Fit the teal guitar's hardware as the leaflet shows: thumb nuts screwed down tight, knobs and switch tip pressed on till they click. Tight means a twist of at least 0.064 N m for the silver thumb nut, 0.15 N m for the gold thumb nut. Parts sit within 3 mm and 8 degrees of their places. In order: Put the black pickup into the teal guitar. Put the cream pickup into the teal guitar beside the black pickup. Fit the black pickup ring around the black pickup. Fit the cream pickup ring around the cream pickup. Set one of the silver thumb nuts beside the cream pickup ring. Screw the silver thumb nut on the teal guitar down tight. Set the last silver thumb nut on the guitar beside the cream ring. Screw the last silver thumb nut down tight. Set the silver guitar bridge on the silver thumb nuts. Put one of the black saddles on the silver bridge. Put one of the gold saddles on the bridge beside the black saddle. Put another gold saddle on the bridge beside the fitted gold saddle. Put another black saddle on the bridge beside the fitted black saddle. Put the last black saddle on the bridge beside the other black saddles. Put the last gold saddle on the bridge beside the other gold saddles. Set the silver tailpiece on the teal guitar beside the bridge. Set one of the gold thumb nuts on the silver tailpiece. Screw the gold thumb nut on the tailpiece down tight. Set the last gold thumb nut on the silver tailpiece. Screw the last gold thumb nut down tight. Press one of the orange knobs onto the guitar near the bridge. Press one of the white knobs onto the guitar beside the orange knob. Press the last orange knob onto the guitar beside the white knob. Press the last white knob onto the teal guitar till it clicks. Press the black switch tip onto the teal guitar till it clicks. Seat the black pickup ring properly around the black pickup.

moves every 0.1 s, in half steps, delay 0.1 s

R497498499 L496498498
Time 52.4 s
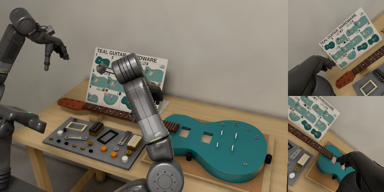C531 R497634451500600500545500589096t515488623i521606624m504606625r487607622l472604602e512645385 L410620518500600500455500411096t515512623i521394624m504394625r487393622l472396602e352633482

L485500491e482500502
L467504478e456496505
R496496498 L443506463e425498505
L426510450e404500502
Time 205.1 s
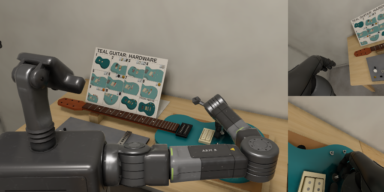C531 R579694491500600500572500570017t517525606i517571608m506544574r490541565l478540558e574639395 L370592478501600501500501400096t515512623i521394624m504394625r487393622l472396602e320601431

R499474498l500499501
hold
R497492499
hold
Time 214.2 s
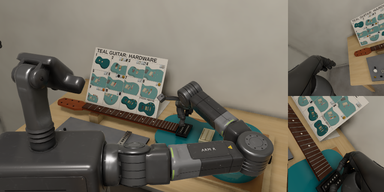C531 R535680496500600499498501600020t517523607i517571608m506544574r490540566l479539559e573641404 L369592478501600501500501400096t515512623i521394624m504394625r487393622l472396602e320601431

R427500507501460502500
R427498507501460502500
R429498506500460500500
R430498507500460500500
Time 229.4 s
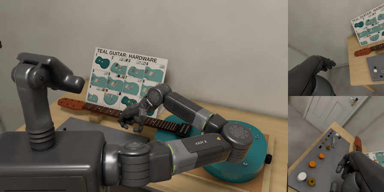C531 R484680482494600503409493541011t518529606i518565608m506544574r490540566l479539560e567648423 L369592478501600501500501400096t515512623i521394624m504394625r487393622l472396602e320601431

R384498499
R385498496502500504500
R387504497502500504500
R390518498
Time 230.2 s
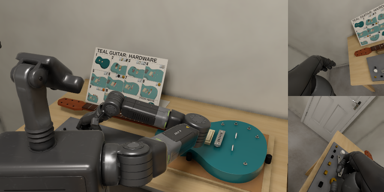C531 R441690482492600504409491541011t518529606i518565608m506544574r490540566l479539560e542659453 L369592478501600501500501400096t515512623i521394624m504394625r487393622l472396602e320601431

R503562496
R504546498
R502528499
R502512499
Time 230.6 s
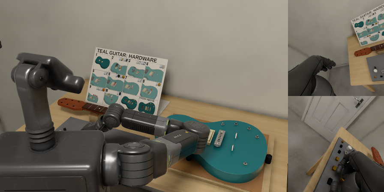C531 R440701482491600504409490541011t518529606i518565608m506544574r490540566l479539560e542665451 L369592478501600501500501400096t515512623i521394624m504394625r487393622l472396602e320601431

hold
hold
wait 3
R503498496
hold
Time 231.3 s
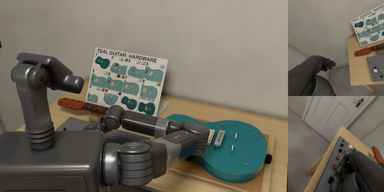C531 R440703482491600504409490540011t518529606i518565608m506544574r490540566l479539560e542666451 L369592478501600501500501400096t515512623i521394624m504394625r487393622l472396602e320601431

hold
hold
R502502499
R502506499503498501500
R502512499
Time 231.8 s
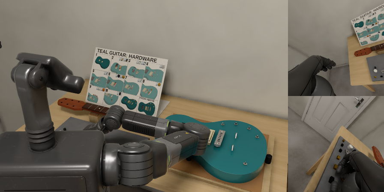C531 R441704482491599504409490540011t518529606i518565608m506544574r490540566l479539560e542666450 L369592478501600501500501400096t515512623i521394624m504394625r487393622l472396602e320601431

R502516499
R502518499
R501514497
R501508497
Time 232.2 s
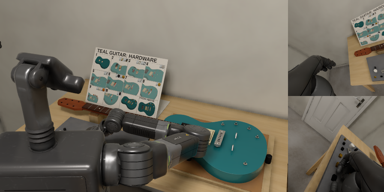C531 R441707482490599505409489540011t518529606i518565608m506544574r490540566l479539560e543667449 L369592478501600501500501400096t515512623i521394624m504394625r487393622l472396602e320601431

hold
R502502499
Rt500505500i500495500
hold
Ri500495500
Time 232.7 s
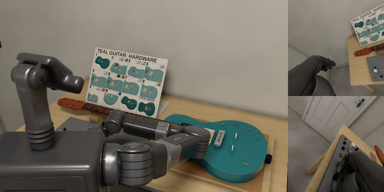C531 R441708482490599505409489540008t518531606i518563608m506544574r490540566l479539560e543668449 L369592478501600501500501400096t515512623i521394624m504394625r487393622l472396602e320601431

Ri501495500
Rt500501501i501495500
Rt500498500i500499499
Rt500501499i500497497m500500498r500500498l500500498
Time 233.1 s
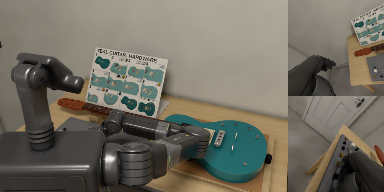C531 R441708482490599505409489540003t517533606i519559609m506544574r490540566l479539560e543668449 L369592478501600501500501400096t515512623i521394624m504394625r487393622l472396602e320601431

Rt501503498i501495497m500500497r500500497l501500497
Ri501496498m500500497
Rt501505498i501494498m500500497r500500497l501501497
Rm500500497r500500497
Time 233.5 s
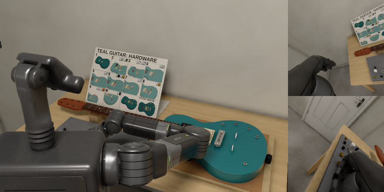C531 R441708482491599505409489540003t518534605i519559607m506544571r490540563l479539557e543668449 L369592478501600501500501400096t515512623i521394624m504394625r487393622l472396602e320601431

R501498497m500500497l500500498
R501494497m500500497r500500497l500500498
R499490498
R499484498m500500497r500501497l500501498
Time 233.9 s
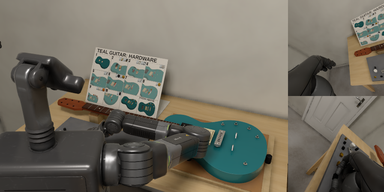C531 R441708482491599505409489540002t518534606i518559608m506544568r490540560l479540555e543668449 L369592478501600501500501400096t515512623i521394624m504394625r487393622l472396602e320601431

R499480498
R502478499t500505498m500500497r500501498l500501498
R502474499
R502476499
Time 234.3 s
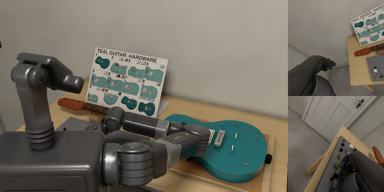C531 R441704482490599505409489540002t518534606i518559608m506544564r490541557l478541552e543667450 L369592478501600501500501400096t515512623i521394624m504394625r487393622l472396602e320601431

Rm500501499r499501499l500501499
R501496497
hold
hold
R502474499
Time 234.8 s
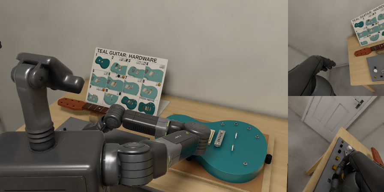C531 R441702482490599505409489540003t518534606i518559608m506545563r490542556l478542551e543665450 L369592478501600501500501400096t515512623i521394624m504394625r487393622l472396602e320601431

R502448499
R506418499
R519410497
R551418500
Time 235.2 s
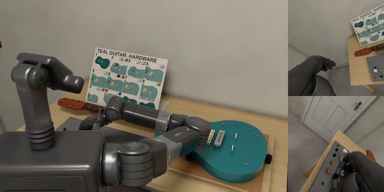C531 R442690482490599505409489540003t518534606i518559608m506545563r490542556l478542551e543661452 L369592478501600501500501400096t515512623i521394624m504394625r487393622l472396602e320601431

R584442499
R606468499
R615488499498498501500e579478412
R616498501e570476410
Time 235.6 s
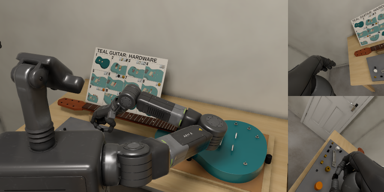C531 R459680482490599505409489540003t518534606i518559608m506545563r490542556l478542551e553654444 L369592478501600501500501400096t515512623i521394624m504394625r487393622l472396602e320601431

R619498502
R616498501500500500500
R614498500
R614498502
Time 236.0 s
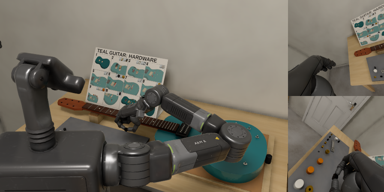C531 R482680483489599505409488539003t518534606i518559608m506545563r490542556l478542551e566649425 L369592478501600501500501400096t515512623i521394624m504394625r487393622l472396602e320601431

R616498501500498500500
R616500501
R614500502
R614500502
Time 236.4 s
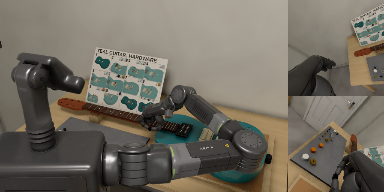C531 R506680483489599505409488538003t518534606i518559608m506545563r490542556l478542551e572645409 L369592478501600501500501400096t515512623i521394624m504394625r487393622l472396602e320601431

R614498502
R616498501
R616498501500498500500
R614498502
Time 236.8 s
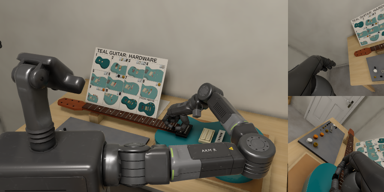C531 R530680483489599505408488538003t518534606i518559608m506545563r490542556l478542551e574641400 L369592478501600501500501400096t515512623i521394624m504394625r487393622l472396602e320601431

R614498502
R613498503
R610498502
R606502502
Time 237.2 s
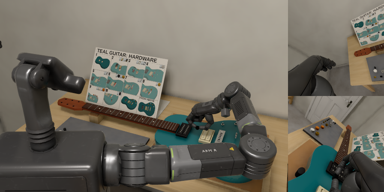C531 R553680484488599505408487538003t518534606i518559608m506545563r490542556l478542551e574640399 L369592478501600501500501400096t515512623i521394624m504394625r487393622l472396602e320601431

R597504502
R577514502
R556522501e495508527
R531530500e497504517
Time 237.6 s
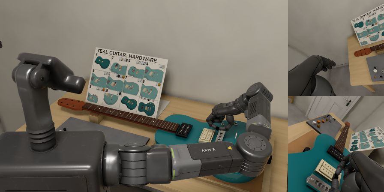C531 R572682484488599505408487538003t518534606i518559608m506545563r490542556l478542551e573643405 L370592478501600501500501400096t515512623i521394624m504394625r487393622l472396602e320601431

R512528501
R502520499
hold
hold
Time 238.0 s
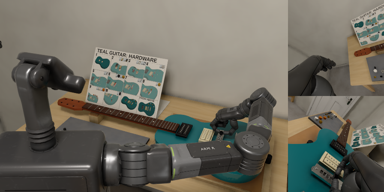C531 R575688484488599505408487538003t518534606i518559608m506545563r490542556l478542551e573644407 L369592478501600501500501400096t515512623i521394624m504394625r487393622l472396602e320601431

R497496499
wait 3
R496496500
hold
hold
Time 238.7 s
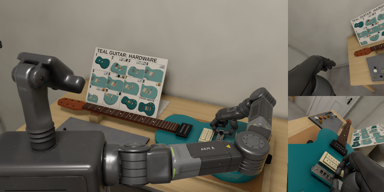C531 R575687484489599505408488538003t518534606i518559608m506545563r490542556l478542551e573644407 L370592478501600501500501400096t515512623i521394624m504394625r487393622l472396602e320601431

R497498499
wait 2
R497498499498500501500
R496500500499498503500
R496504500499498503500
R497506499
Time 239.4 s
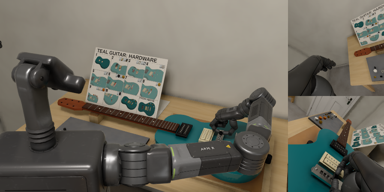C531 R575688484488599504408487537003t518534606i518559608m506545563r490542556l478542551e573644407 L370592478501600501500501400096t515512623i521394624m504394625r487393622l472396602e320601431

R497504499
R497502499
R497502499
R497502499
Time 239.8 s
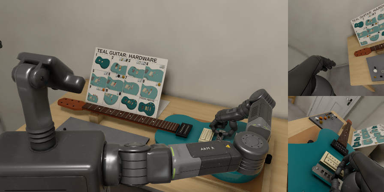C531 R574689484487599504408487537003t518534606i518559608m506545563r490542556l478542551e573645408 L370592478501600501500501400096t515512623i521394624m504394625r487393622l472396602e320601431

R499504498
R497504499
R497502499
hold
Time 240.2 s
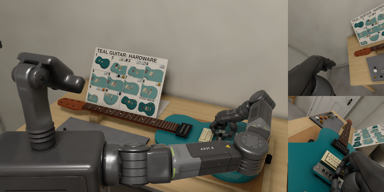C531 R575690484487599504408487537003t518534606i518559608m506545563r490542556l478542551e573645408 L370592478501600501500501400096t515512623i521394624m504394625r487393622l472396602e320601431

hold
R497498499
Rt500504498i501495498r500501500
Rt500501499i500498499
Rt500499500i500501500r500499500
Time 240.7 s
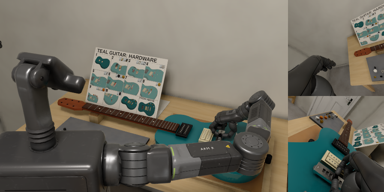C531 R574691484487599504408487537003t518534606i518559608m506545563r490542556l478542551e573645408 L370592478501600501500501400096t515512623i521394624m504394625r487393622l472396602e320601431

Rt500498500r500499500
Rt500497501i500502500
Rt500497501i500502500
Rt500496500i499504500
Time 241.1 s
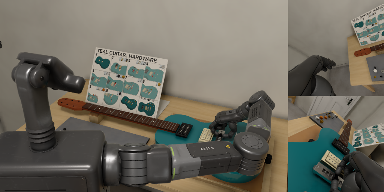C531 R574691484487599504408487537006t518531606i518561608m506545563r490542556l478542551e573645408 L369592478501600501500501400096t515512623i521394624m504394625r487393622l472396602e320601431

Rt500498500i499504500m500499502r500500502l500499501
Rm500499503l500499502
Rm500500506r500499504l500499503
Rm500500506r500499502
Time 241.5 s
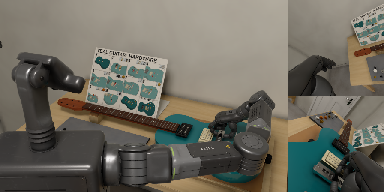C531 R574691484487599504408487537011t518529607i517565608m506544565r490541558l478541552e573645408 L370592478501600501500501400096t515512623i521394624m504394625r487393622l472396602e320601431

R497494499m500500506r500500502l500499502
R497490499m500499503r500500502
R499482498m500500502l501500502
R499478498m500500502r500500502
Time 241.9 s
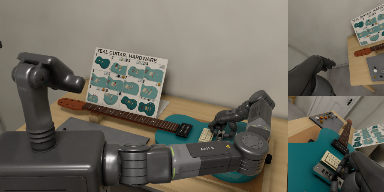C531 R574690484487599504408487537011t518529607i517565608m506544571r490541560l478540555e573645408 L370592478501600501500501400096t515512623i521394624m504394625r487393622l472396602e320601431

R497474499r500500502l501500502
R497474499m500500502r500500502
R498480501r500500502l500500502
Rr500500502l500500502
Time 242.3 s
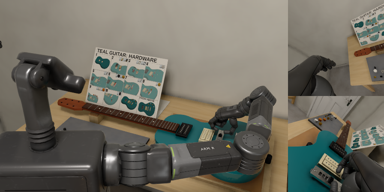C531 R574685484487599504408487537011t518529607i517565608m506544574r490541563l479540557e573644408 L370592478501600501500501400096t515512623i521394624m504394625r487393622l472396602e320601431

R497496499r500500502
Rl500499501
hold
R491490500
R478476500l501499501
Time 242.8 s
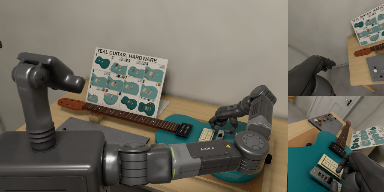C531 R574685484487599504408487537011t518529607i517565608m506544574r490541565l478540559e573644408 L370592478501600501500501400096t515512623i521394624m504394625r487393622l472396602e320601431

R451470500
R422476500
R400488500
R388496499499502498500
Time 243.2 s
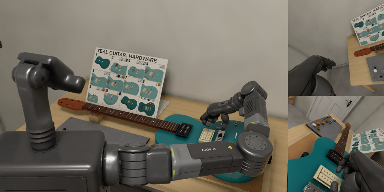C531 R563680484488599504408487537011t518529607i517565608m506544574r490541566l479539560e573642404 L369592478501600501500501400096t515512623i521394624m504394625r487393622l472396602e320601431

R385498501
R385498501
R385498501
R385498501
